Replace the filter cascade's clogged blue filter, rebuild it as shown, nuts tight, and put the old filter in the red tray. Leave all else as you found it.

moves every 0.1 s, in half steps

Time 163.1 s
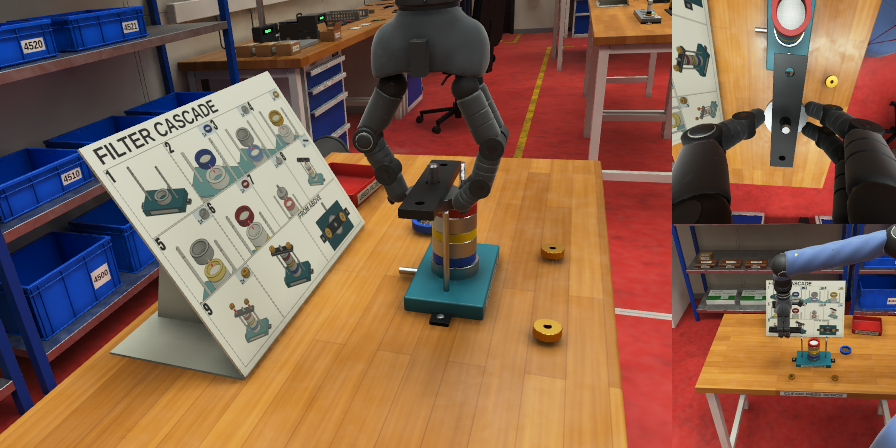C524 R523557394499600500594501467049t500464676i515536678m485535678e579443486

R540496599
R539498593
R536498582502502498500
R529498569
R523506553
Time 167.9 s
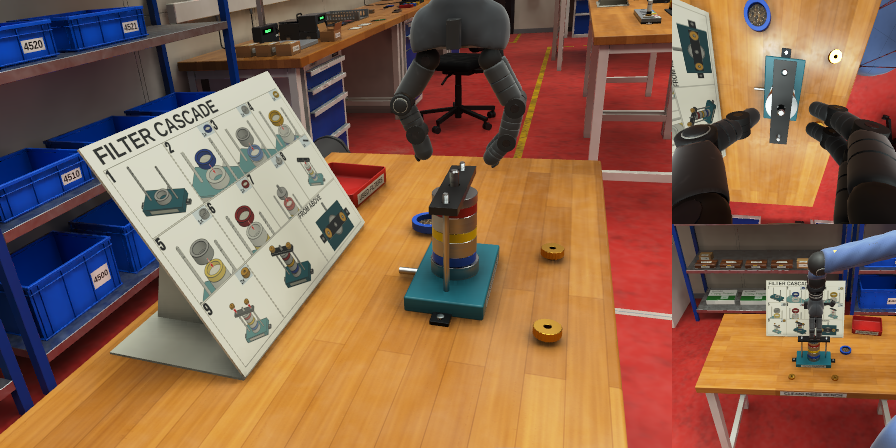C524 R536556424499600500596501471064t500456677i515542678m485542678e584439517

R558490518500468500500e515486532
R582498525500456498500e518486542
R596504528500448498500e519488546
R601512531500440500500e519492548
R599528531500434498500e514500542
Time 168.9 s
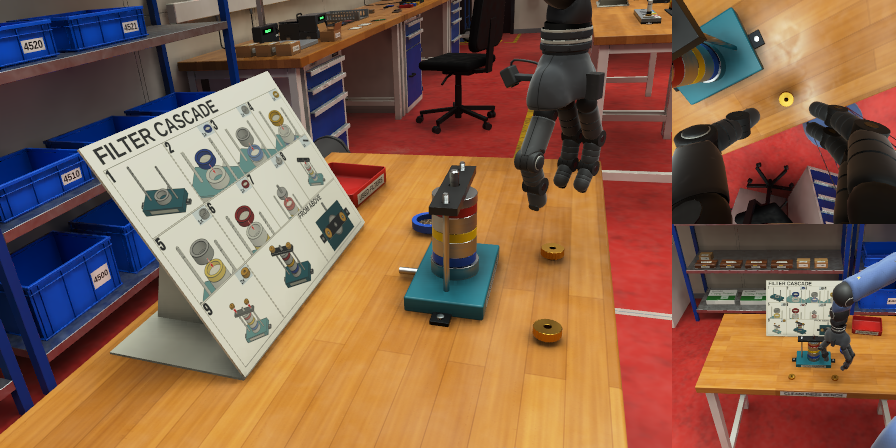C524 R570577435500600500575500566064t500456677i515542678m485542678e587441530

R506566499500462500500e477540490
R504554500500470500500e481534492
R502542498500476500500
R502528498498484502500
R502518498500490502500
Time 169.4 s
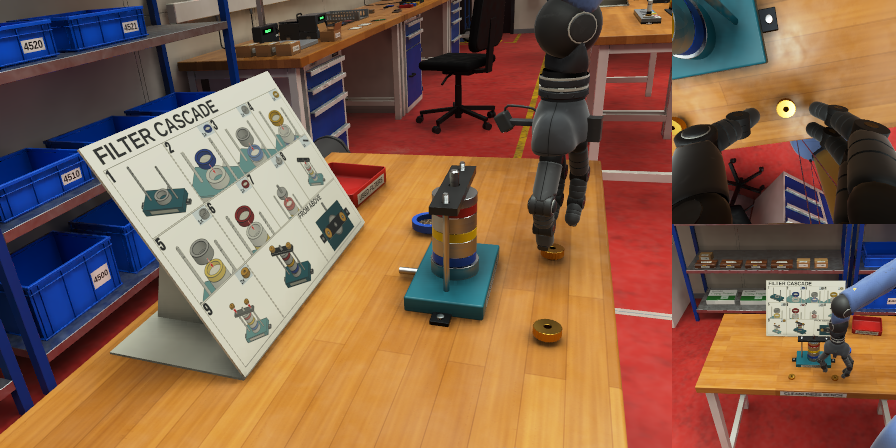C524 R571592436500600500554500584064t500456677i515542678m485542678e582448527

R502506500
R502498498500498500500
hold
hold
R504504496500488500500t500504500i500495500m500496500
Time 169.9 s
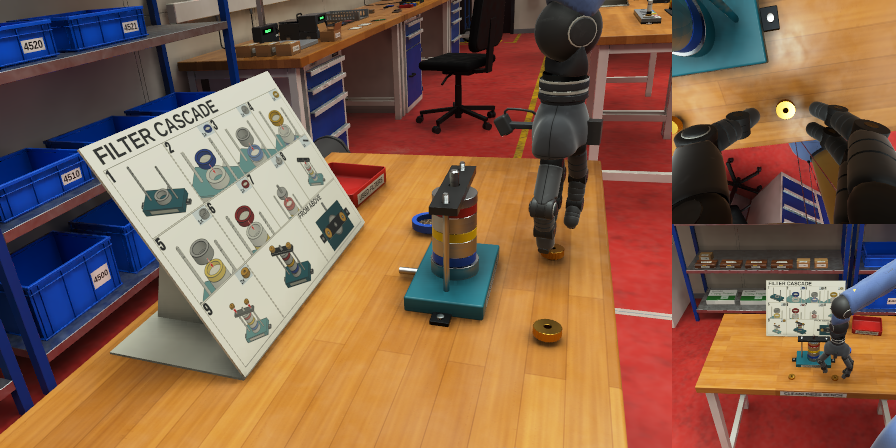C524 R571592436500600500552500585064t500456677i515542678m485542678e582449527

R504510496500474500500t500505500m500495500
R504514496500468500500t500505500i500495500
R504514496500468500500t500505500i500494500m500495500e492522503
R504516498500466500500t500505500i500494500m500495500e489540513
R504518500500468500500t500504500m500495500e491534511
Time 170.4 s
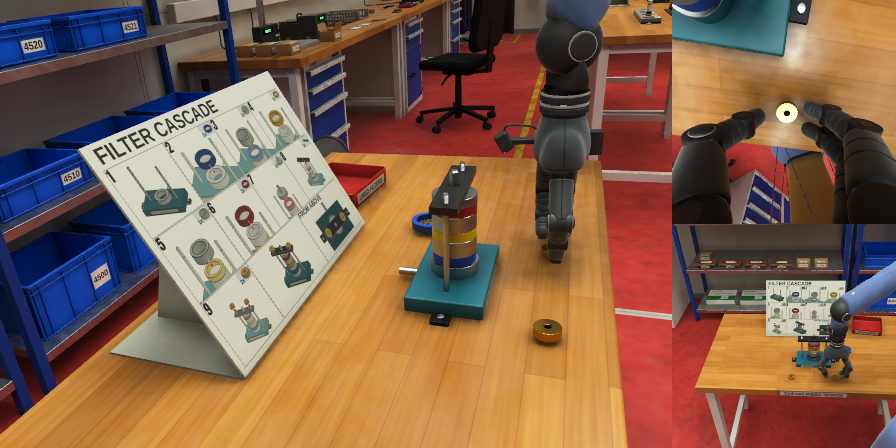C524 R571597435501600500524500597048t500464677i515534678m485535678e580454527

R504518500500474502500t500504499i500497499e494522501
R504512498500480502500t500501500i500499500
hold
R502500498
R502498498500500500500
hold
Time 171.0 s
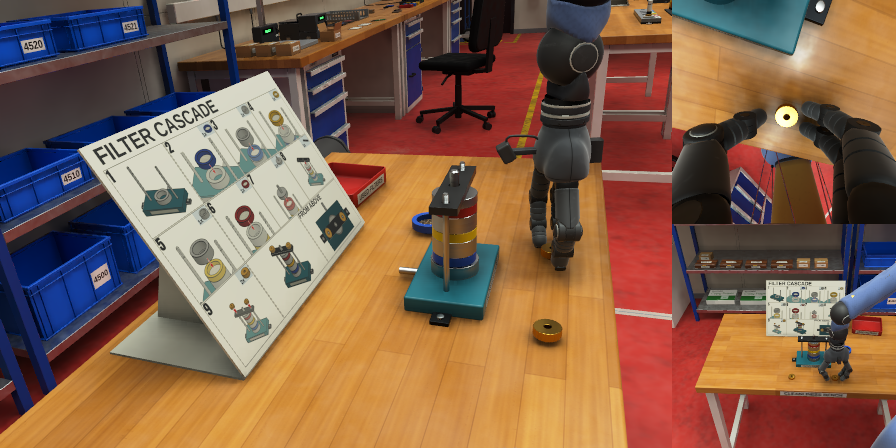C524 R571600435500600500512500599044t500466677i515532678m485533678e579456527

Rt500504500i500495500m500496500
Rt500512500i500487500m500488500
Rt500512500i500487500
Rt500511500i500494500m500489500
Rt500501500i500501499m500495500
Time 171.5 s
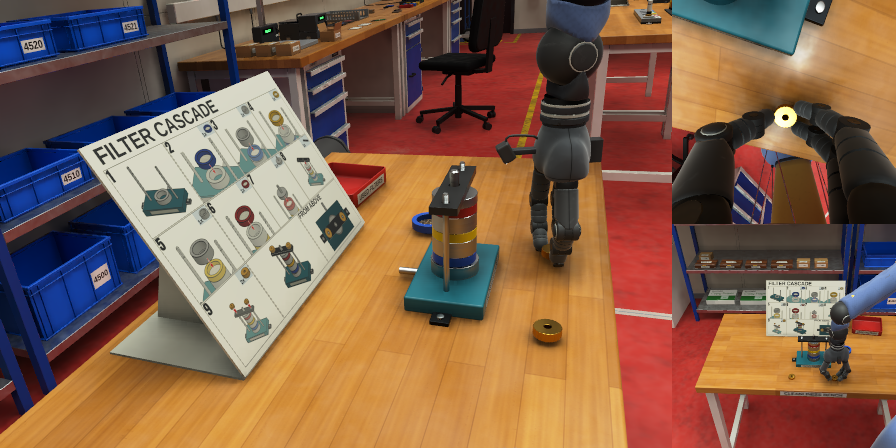C524 R571600435500600499512501599023t500476677i515523679m485521678e579456527

Rt500502499i500496499m500499500
Rt500506498i500492498m500498499
Rt500508497i500491498m500496498
R502496498500498500500t500508497
R502486498500492500500t500508497m500496498
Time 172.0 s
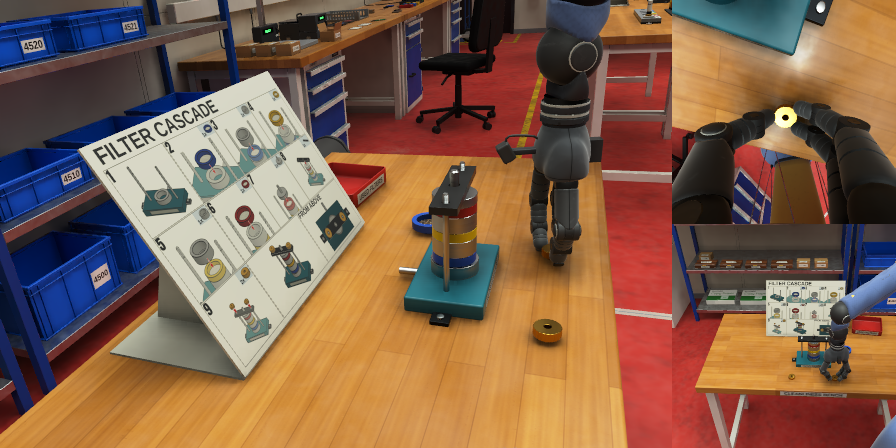C524 R571599435500600499511500599022t500477677i515522679m485521678e579456527

R502470498500484500500
R502450498500474500500
R502430498502462500500
R500410498502452500500t500508497i500491497m500495498e529434507
R500398496500442500500t500509497m500494498e537426510
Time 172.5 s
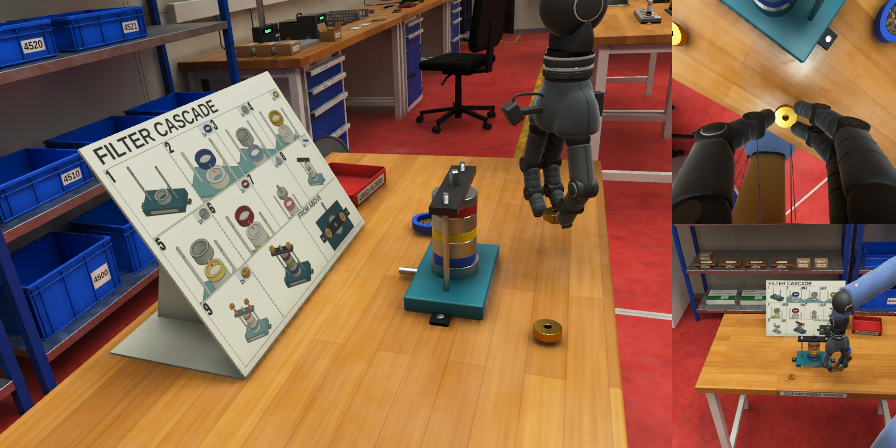C524 R571585435500600500483500599021t500477676i515522679m485521677e584445528

R494392497500436500500t500510497i500490497m500493498e541426512
R486394499500430500500e541432510
R466410498500426498500e534444504
R444430500502422498500e523458492
R426456500502426500500e512474483
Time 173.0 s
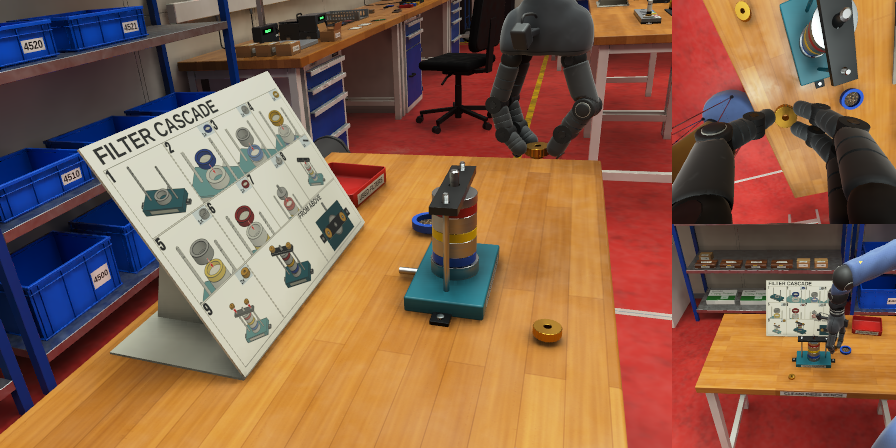C524 R562559436500600500421500562021t500477677i515521679m485520677e594427530

R417478501500432500500e503486476
R423494502500444500500
R433500503500456502500
R447502503500466502500e493500475
R460502500500474502500e504478460
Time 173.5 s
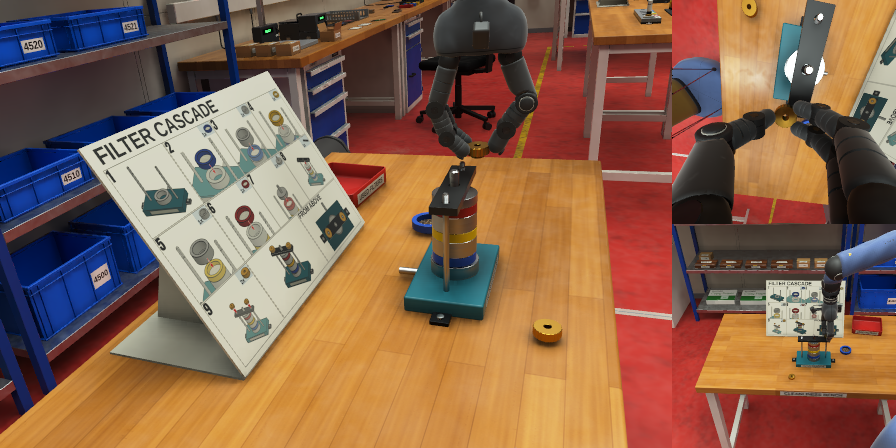C524 R544559436501600500403501525021t500477677i515521679m485520677e594425523

R474500497500482502500e515458449
R486496497502488502500e522454448
R494494499e515470467
R498496502500498502500e505488486
Re500498496
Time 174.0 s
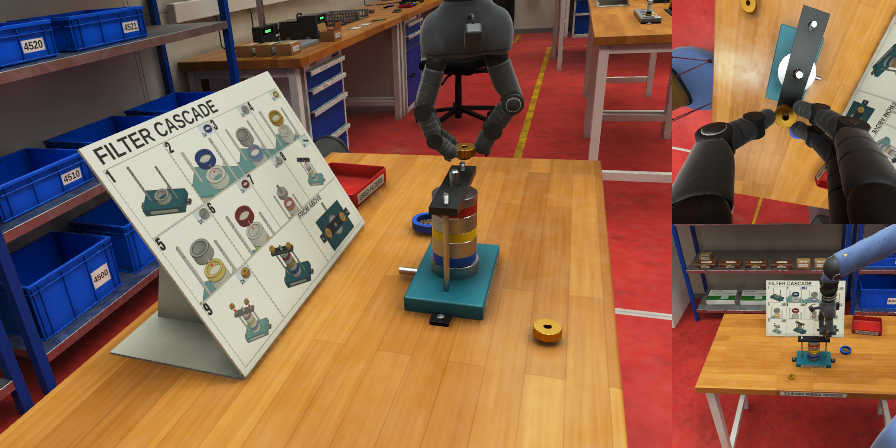C524 R540559437500600500401500515021t500477677i515521679m485520677e598415513

R500498500
hold
hold
hold
hold
hold
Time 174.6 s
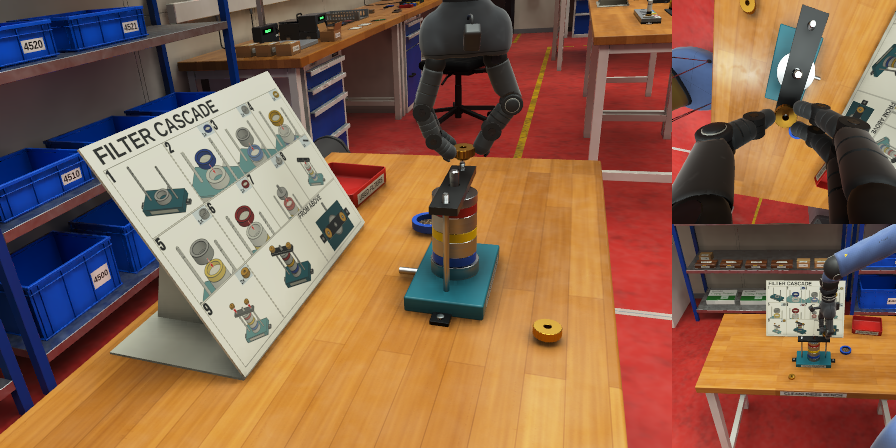C524 R540559436500600500401500515021t500477677i515521679m485520677e598415513

R502498500
R502500502
R504500504e498502498
R504500502e498500498
R502500498
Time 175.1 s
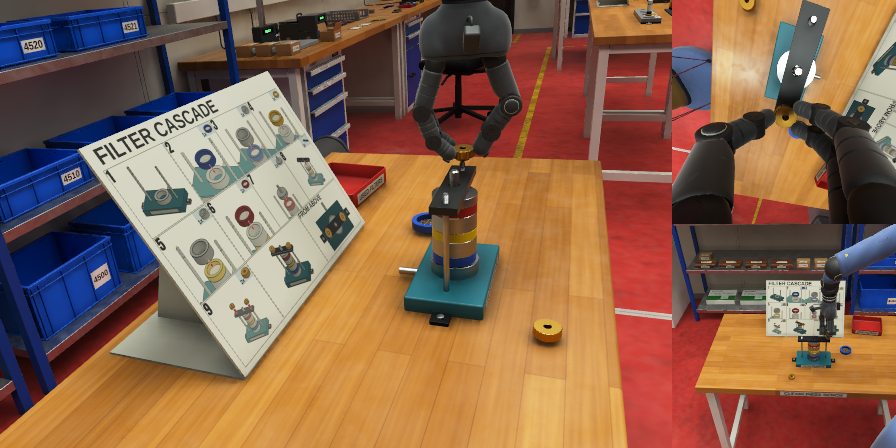C524 R540560437500600500401500515021t500477677i515521679m485520677e599415513

R502504498
R502506498
R502504498
R502504498
R502504498
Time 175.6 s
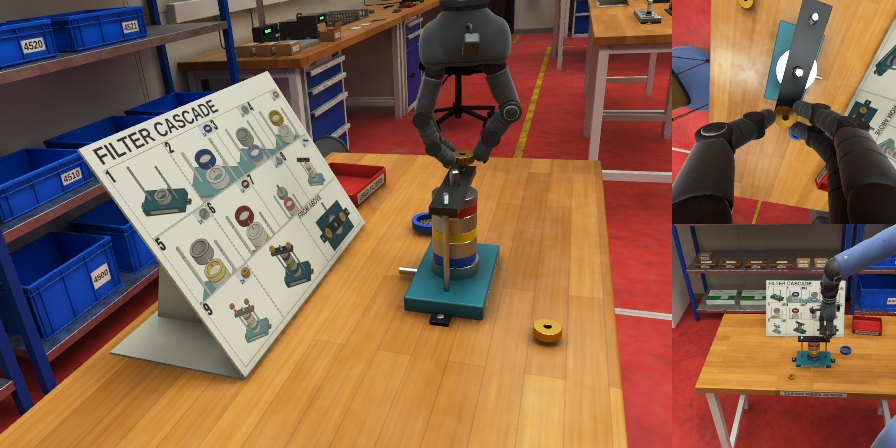C524 R540562437500600500401500515021t500477677i515521679m485520677e598416512

R502502498
hold
hold
R502500498500542500500e482532522
R502500496500584500500
R502500498500602500500
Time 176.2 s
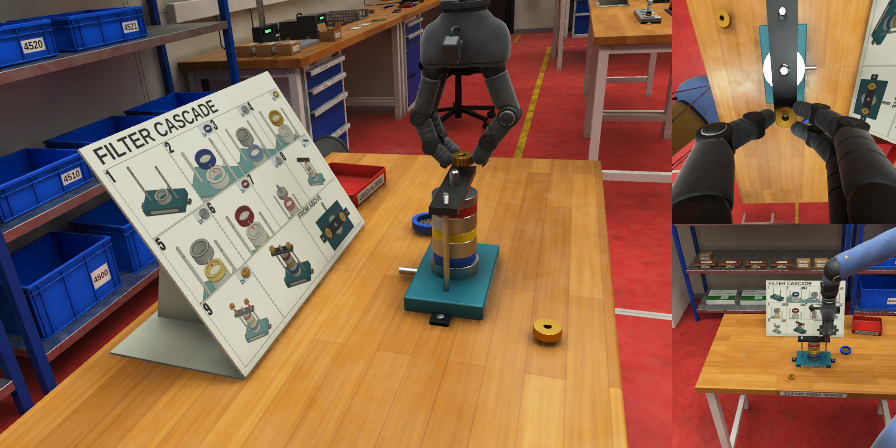C524 R539562437500600500414500551021t500477677i515521678m485520677e595420516

R500500496500604500500
R500500496500604500500e480536518
R500500496502604500500
R500500496502604500500
R498500498500602500500
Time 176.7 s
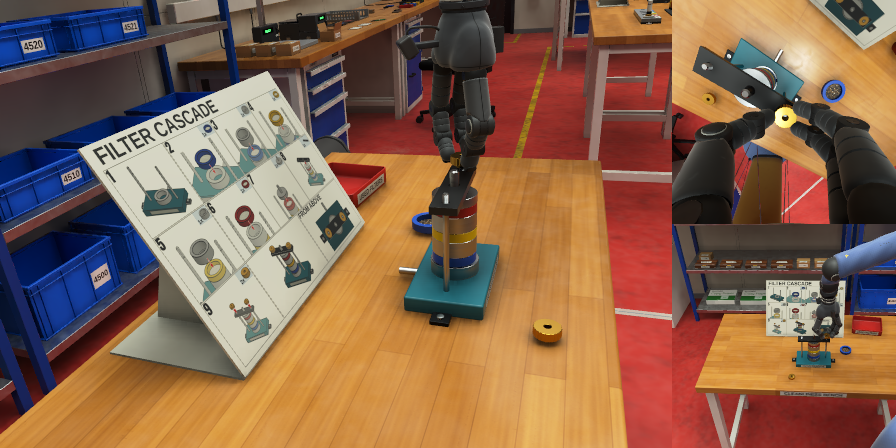C524 R539562437500600500493500600021t500477677i515521678m485520677e591429522

R498500498500602500500e484536516
R498500500500600500500
R500500498502600500500
R500498500502600500500e485530510
R498500500500600500500
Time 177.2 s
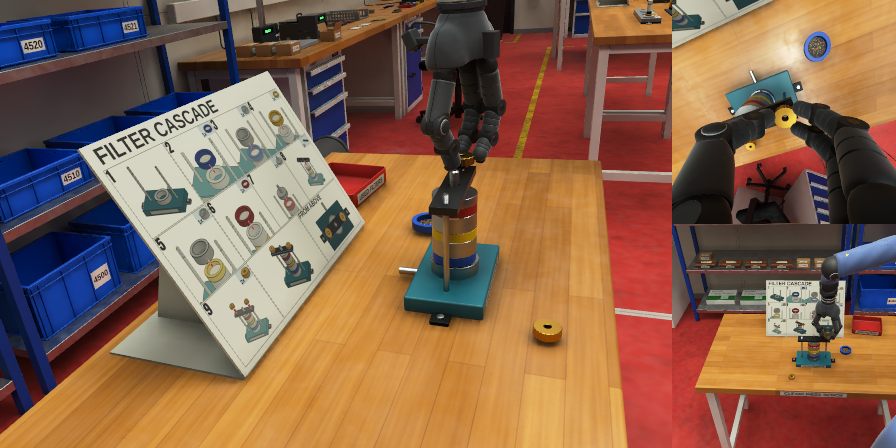C524 R539562437500600500576500565021t500477677i515521678m485520678e587437527

R500500500500598500500
R500498502502598500500e489528509
R502500502502598500500
R502498500502598502500
R502498502500598500500e491528511
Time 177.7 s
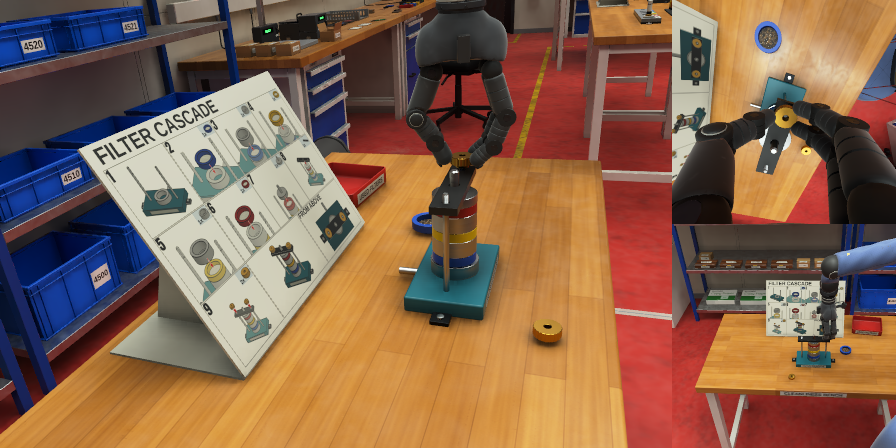C524 R538562437500600500598500480021t500477677i515521678m485521678e585444530

R502500502500600500500
R504498500502600500500
R504498500502600500500e491526507
R504498500500598500500
R506498501500598500500e493524509
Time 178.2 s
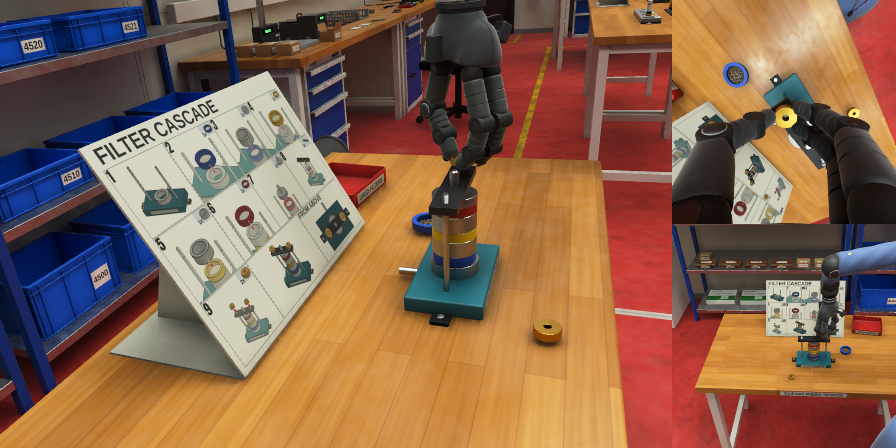C524 R539562438500600499543499410021t500478677i515521678m485521678e583451533

R506498501502598500500
R506498499502596500500
R506498499500598500500e493526505
R506498497500598500500
R506498497502598500500
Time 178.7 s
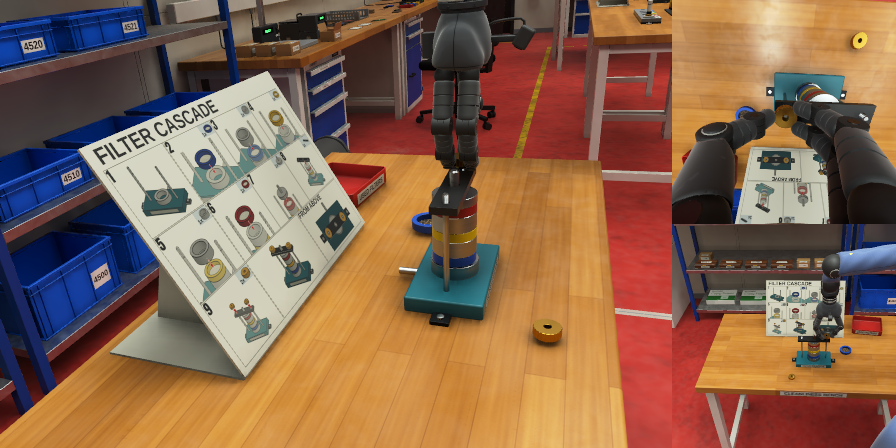C524 R539562438500600499464499407021t500477677i515521678m485521678e582456535

R506498497502596500500e494514499
R505498494500592500500e498500498
R505498494500592500500
R505498494500594500500e494518499
R505498494500584500500
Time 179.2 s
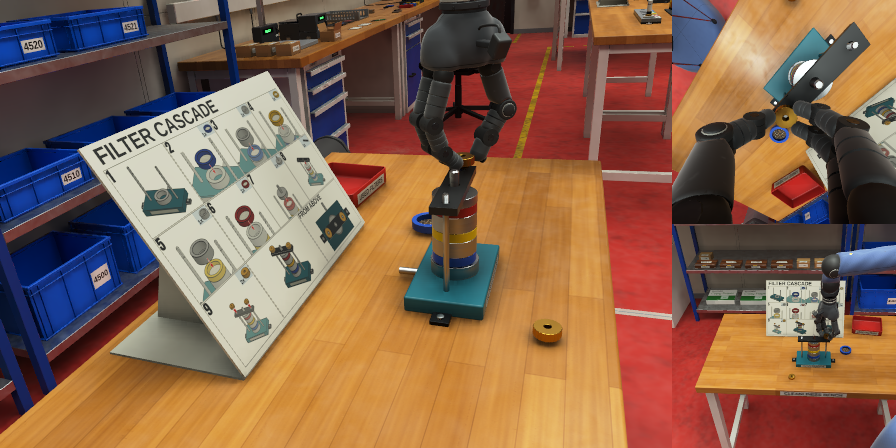C524 R539562437500600500403500476021t500477677i515521678m485521678e581459536

R504498496500548500500
R504498496500516500500
hold
hold
R502496498500500500500
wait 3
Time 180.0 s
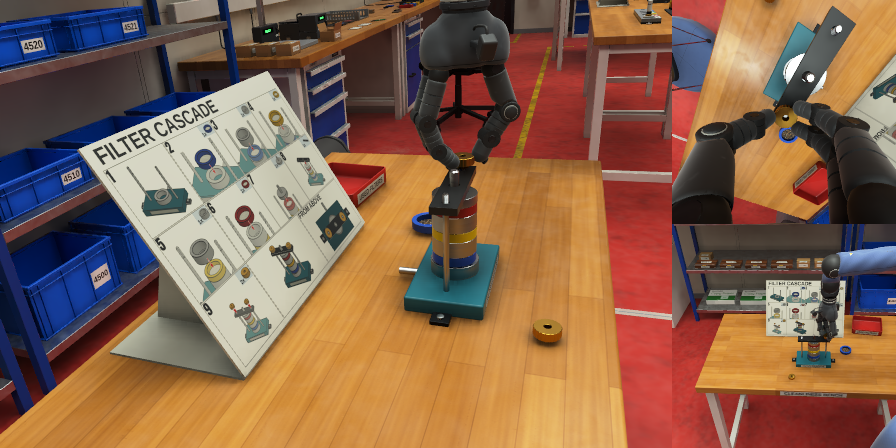C524 R539562437500600499400500491021t500477677i515521678m485521678e580460536

R504496496500496500500t500508497i500493498m500495498e500494496
R504496496500488500500t500503499i500498499m500498499e505478492
R504496496500460500500t500499500i500501500m500501500e507466487
R502496498500430500500t500498500i500502500m500502500
R502494498500412500500t500496500i500503500m500503500e507478495
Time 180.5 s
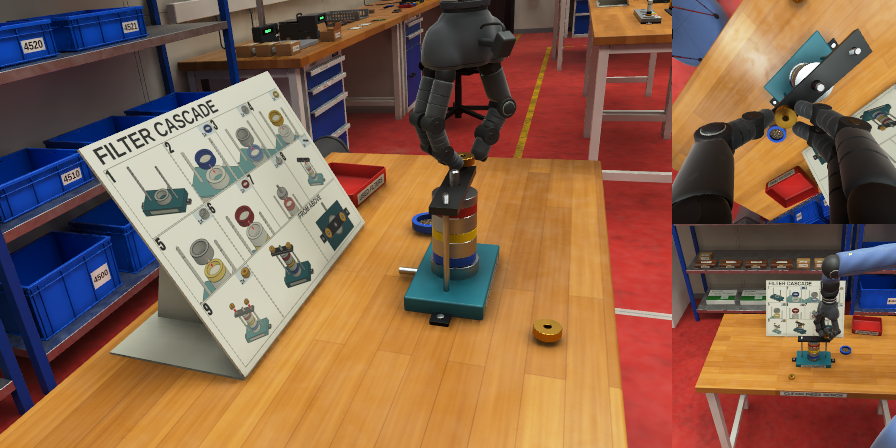C524 R539562437500600500410500456025t500475677i515523679m485523678e582454534

R502494500500404500500t500496500i500504500m500504500
R502494500500402500500t500496500i500504500m500504500
R500494500500402500500t500498500m500502500e505480492
R500496500500402500500
R500496498500402500500i500500499e507478491
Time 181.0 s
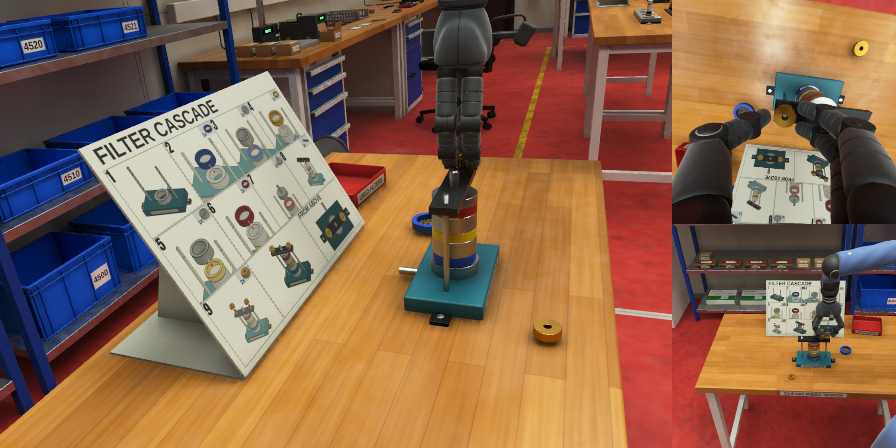C524 R539562437500600500480500402033t500471677i515527679m485527678e584448533

R500498500500402500500
R500496498500400500500e505480488
R500496498500402500500
R500496498500408502500e505480486
R500498496500412500500e501494492
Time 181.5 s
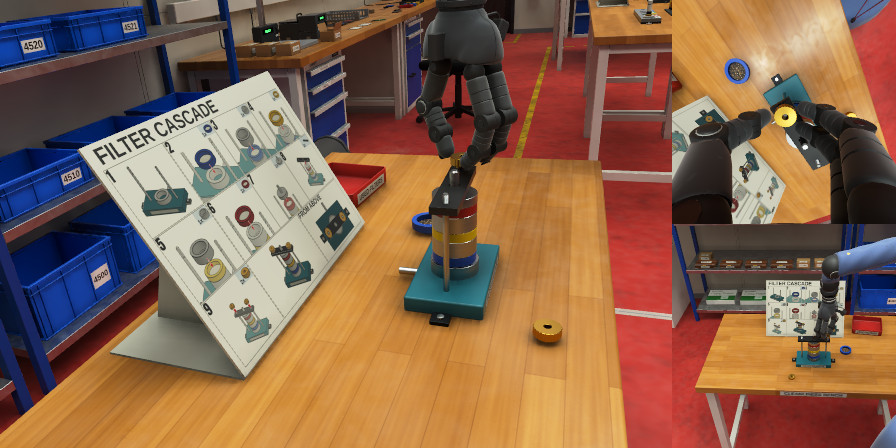C524 R538562437500600500564500423033t500471677i515527678m485527678e586441530

R502496496500410500500
R502498496500406500500
R500496496500402500500e507480489
R502496496500402500500
R502496496500402500500e508476485
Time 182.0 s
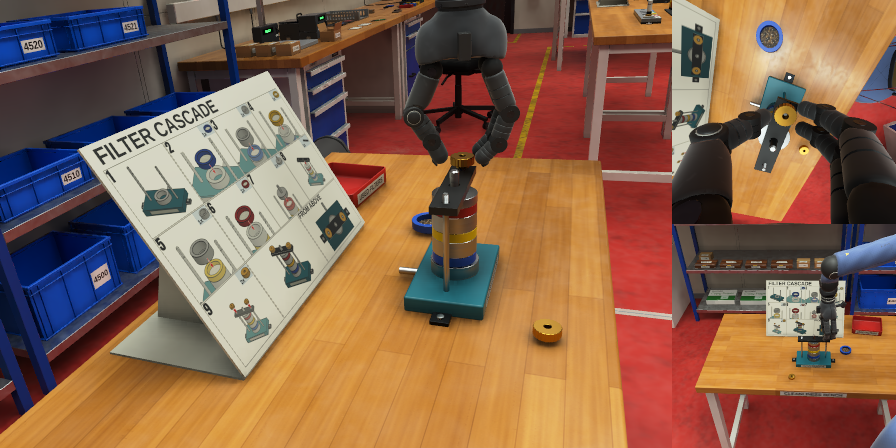C524 R538562437501600500600499502033t500471677i515527678m485527678e587437527

R502496496500402500500
R502498496498402500500e510474485
R504498496498402500500
R504498496500400502500
R504498496500398502500e510476481
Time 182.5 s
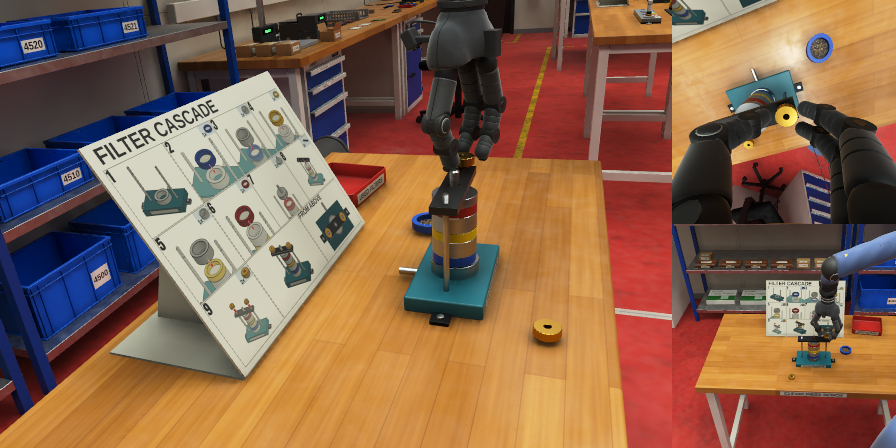C524 R539562436500600500559500581033t500471677i515527678m485527678e590429522

R504498496500398500500
R504498498500396500500e512474477
R504498498500396500500
R506498499500396500500
R504498498500418500500e510480481
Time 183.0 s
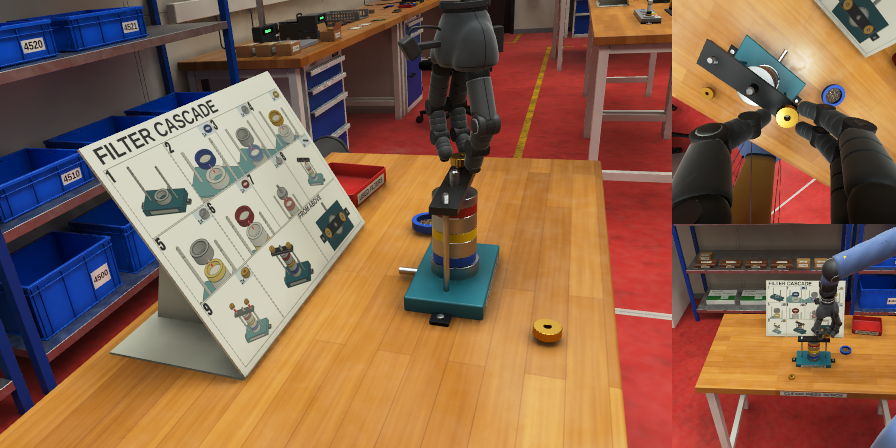C524 R539562436500600501468499595033t500471677i515527678m485527678e594421516

R504498500498458500500
R502498498498488500500
hold
hold
R504496498502502500500t500506500i500493500m500495500e492510503
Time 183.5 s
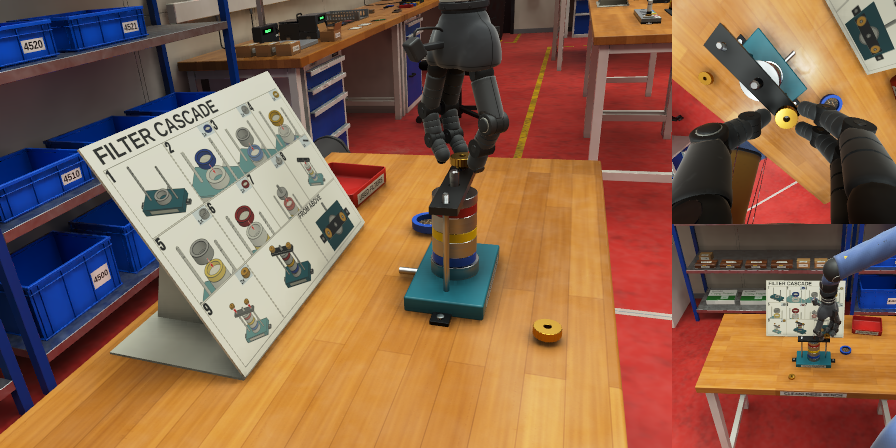C524 R539563436500600500458500591033t500471677i515527678m485527678e595420515

R504496498502504500500i500491500e487518509
R502498498500506500500t500506500i500496500e486524515
R502500496500512500500i500499500m500499500e482534522
R502500498500546500500t500504498i500497499m500497499e472558537
R500498498500582500500t500507497i500494498m500494498
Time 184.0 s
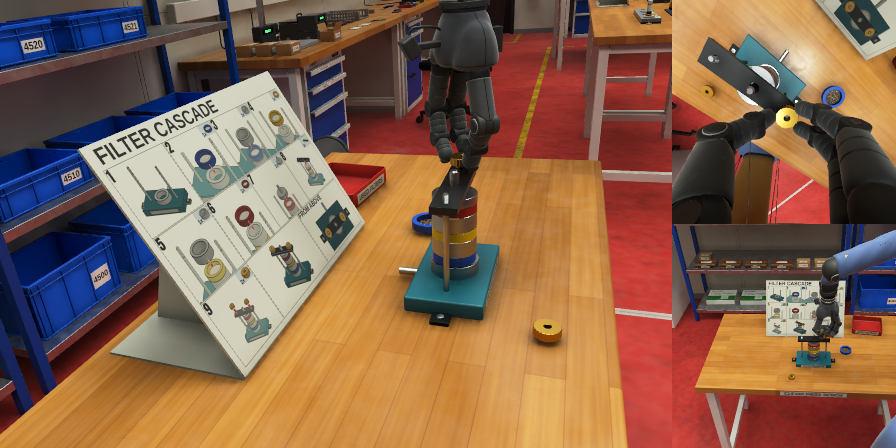C524 R539563436500600500482500598023t500478676i515523678m485523678e592427520

R500500498500598500500t500509496i500491497m500492497
R502498498502600500500t500508497m500493498
R502498498502598500500t500508497m500493498
R502498498500598500500e485532512
R502498498500600500500
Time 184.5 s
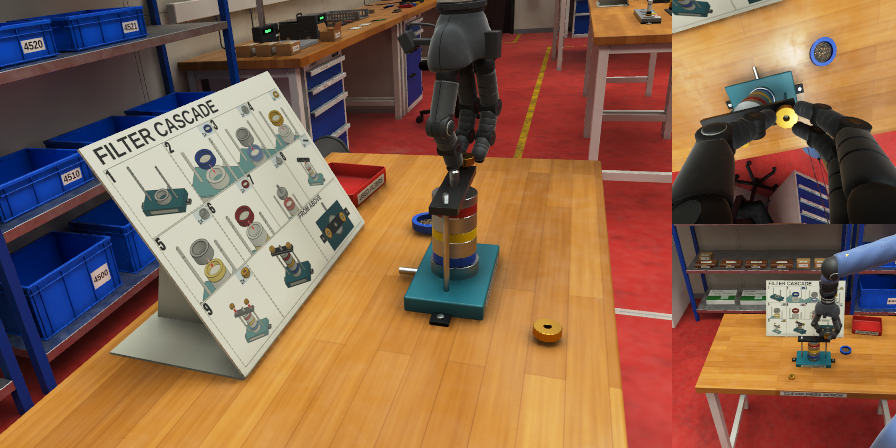C524 R538563436500600500567500574021t500478676i515522678m485522677e588436526

R502498500500598500500
R502498500500594500500e489530511
R504498498502590500500
R504498498502590500500e494512501
R504498498500592500500
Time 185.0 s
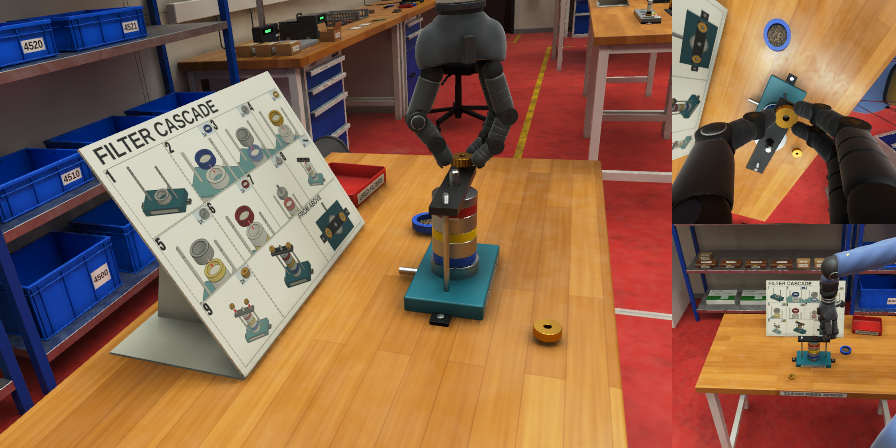C524 R538563437500600500600500496021t500478676i515522678m485521677e585442529

R504498500500596500500e493522509
R504498500500598500500
R504498498500600500500
R504498498500600500500e491528509
R504498498500598500500
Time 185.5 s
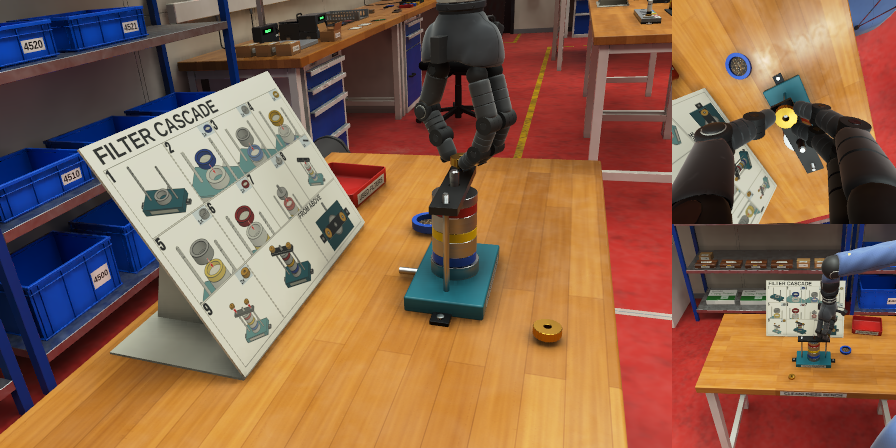C524 R538563438500600500558500419021t500478676i515521678m485521677e584448532

R506498499500598500500
R504498498500600500500e491526507
R504498496500598500500
R506498497500598500500
R506498497500598500500e493524505
